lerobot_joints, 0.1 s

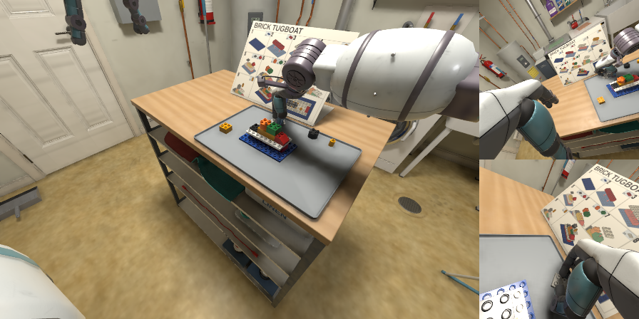R joints 133 14 -97 88 67 -62 56, 821 194 10, 0 0 -100, 89 45 0, 9, tips 24 37 133, 26 79 135, 9 54 93. L joints 46 90 35 118 93 -96 28, 536 496 300, 0 0 -100, -100 0 0, 119, tips 21 14 152, 30 -130 154, 6 -130 154. Torso joints 268. Camera 254 39 362, 64 35 -69, 48 -88 0
{"right_j1.pos": 133.4, "right_j2.pos": 13.7, "right_j3.pos": -96.9, "right_j4.pos": 88.4, "right_j5.pos": 66.5, "right_j6.pos": -61.6, "right_j7.pos": 56.3, "right_grip.pos": 8, "right_thumb_x.pos": 24.0, "right_thumb_y.pos": 37.5, "right_thumb_z.pos": 132.7, "right_index_x.pos": 26.2, "right_index_y.pos": 79.4, "right_index_z.pos": 135.0, "right_middle_x.pos": 8.7, "right_middle_y.pos": 54.5, "right_middle_z.pos": 92.8, "left_j1.pos": 45.8, "left_j2.pos": 89.6, "left_j3.pos": 35.0, "left_j4.pos": 117.8, "left_j5.pos": 93.0, "left_j6.pos": -96.3, "left_j7.pos": 27.8, "left_grip.pos": 100, "left_thumb_x.pos": 21.4, "left_thumb_y.pos": 13.5, "left_thumb_z.pos": 151.9, "left_index_x.pos": 29.9, "left_index_y.pos": -129.6, "left_index_z.pos": 153.6, "left_middle_x.pos": 5.7, "left_middle_y.pos": -130.1, "left_middle_z.pos": 154.5, "t1.pos": 268.5}

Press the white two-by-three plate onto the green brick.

{"right_j1.pos": 133.4, "right_j2.pos": 13.7, "right_j3.pos": -96.9, "right_j4.pos": 88.4, "right_j5.pos": 66.5, "right_j6.pos": -61.6, "right_j7.pos": 56.3, "right_grip.pos": 3, "right_thumb_x.pos": 24.0, "right_thumb_y.pos": 41.5, "right_thumb_z.pos": 132.7, "right_index_x.pos": 26.2, "right_index_y.pos": 74.4, "right_index_z.pos": 135.0, "right_middle_x.pos": 8.7, "right_middle_y.pos": 54.5, "right_middle_z.pos": 92.3, "left_j1.pos": 45.7, "left_j2.pos": 89.6, "left_j3.pos": 35.0, "left_j4.pos": 117.8, "left_j5.pos": 93.0, "left_j6.pos": -96.3, "left_j7.pos": 27.8, "left_grip.pos": 100, "left_thumb_x.pos": 21.4, "left_thumb_y.pos": 13.5, "left_thumb_z.pos": 151.9, "left_index_x.pos": 29.9, "left_index_y.pos": -129.6, "left_index_z.pos": 153.6, "left_middle_x.pos": 5.7, "left_middle_y.pos": -130.1, "left_middle_z.pos": 154.5, "t1.pos": 268.4}
